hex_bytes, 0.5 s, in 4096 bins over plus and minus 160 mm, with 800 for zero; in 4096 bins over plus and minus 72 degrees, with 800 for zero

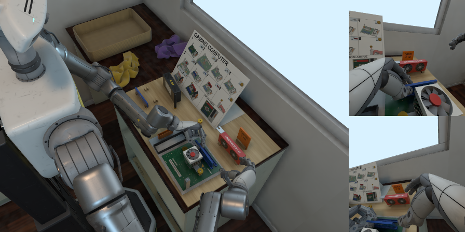R 220 948 491, -29 64 71, 92 0 38, 69, tips 12 8 134, 26 94 136, 7 94 135, -11 43 71. L 114 1057 644, 39 76 -52, -85 8 -52, 2, tips 17 -41 134, 26 -58 136, 8 -59 135, -11 -47 60. Base. Camera 1133, 0 79 61, 100 0 0

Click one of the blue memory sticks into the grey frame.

8008008008008008005478008008008008008008008008008008008007BD80284D80A804808FFF800800800800800800800800800800800800800800800
